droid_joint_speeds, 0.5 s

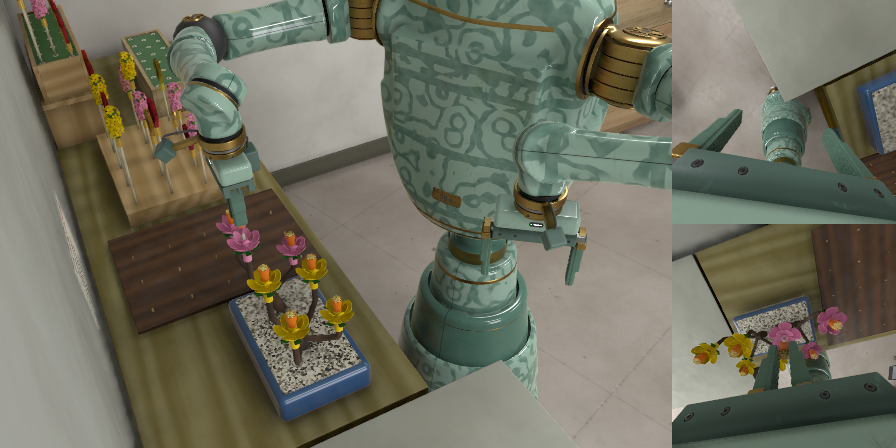R joints 91 38 -80 97 131 -122 129, 486 -182 314, 0 1 -100, -48 -88 0, 15. L joints 107 60 -108 143 -122 97 -103, 294 222 261, 0 0 -100, 41 -91 0, 110. Torso joints 390. Base. Camera 1011 473 949, -59 -51 -63, -62 79 -6

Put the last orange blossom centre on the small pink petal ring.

[-0.05, 0.00, 0.00, 0.02, -0.07, 0.04, -0.01, 1.00, 0.00, 0.00, 0.00, 0.00, 0.00, 0.00, 0.00, 0.00, 0.000, 0.000, 0.000, 0.000]
